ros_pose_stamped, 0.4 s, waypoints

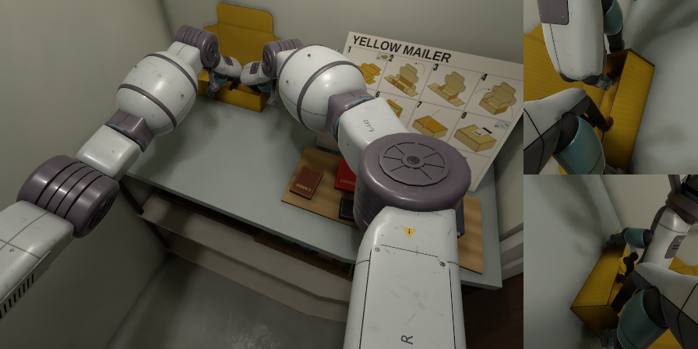R 1078 -73 903, 52 -22 -83, 35 94 -3, 7, tips 21 37 152, 24 73 153, 9 56 78. L 1085 72 887, 25 39 -89, -71 70 11, 41, tips 23 -15 153, 21 -98 155, 8 -54 91. Base. Camera 337 -177 1463, 58 9 -81, 14 -99 -1
right_pose: {position: {x: 1.0780, y: -0.0727, z: 0.9028}, orientation: {x: 0.165, y: 0.942, z: -0.068, w: 0.286}}
right_gripper: {position: 0.0068}
right_thumb: {thumb_x: 0.0208, thumb_y: 0.0375, thumb_z: 0.1522}
right_index: {index_x: 0.0243, index_y: 0.0732, index_z: 0.1526}
right_middle: {middle_x: 0.0086, middle_y: 0.0561, middle_z: 0.0784}
left_pose: {position: {x: 1.0853, y: 0.0723, z: 0.8872}, orientation: {x: -0.363, y: 0.901, z: 0.138, w: 0.192}}
left_gripper: {position: 0.0409}
left_thumb: {thumb_x: 0.0226, thumb_y: -0.0146, thumb_z: 0.1533}
left_index: {index_x: 0.0209, index_y: -0.0977, index_z: 0.1547}
left_middle: {middle_x: 0.0084, middle_y: -0.0541, middle_z: 0.0912}
base: {forward: 0.0000, left: 0.0000, turn_left: 0.000}

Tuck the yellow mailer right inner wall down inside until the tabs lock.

right_pose: {position: {x: 1.0813, y: -0.0749, z: 0.9020}, orientation: {x: 0.161, y: 0.943, z: -0.054, w: 0.288}}
right_gripper: {position: 0.0000}
right_thumb: {thumb_x: 0.0219, thumb_y: 0.0421, thumb_z: 0.1512}
right_index: {index_x: 0.0244, index_y: 0.0714, index_z: 0.1524}
right_middle: {middle_x: 0.0086, middle_y: 0.0562, middle_z: 0.0784}
left_pose: {position: {x: 1.0875, y: 0.0713, z: 0.8802}, orientation: {x: -0.359, y: 0.903, z: 0.142, w: 0.187}}
left_gripper: {position: 0.0393}
left_thumb: {thumb_x: 0.0212, thumb_y: -0.0187, thumb_z: 0.1531}
left_index: {index_x: 0.0215, index_y: -0.1019, index_z: 0.1550}
left_middle: {middle_x: 0.0084, middle_y: -0.0541, middle_z: 0.0914}
base: {forward: -0.0001, left: -0.0001, turn_left: 0.000}
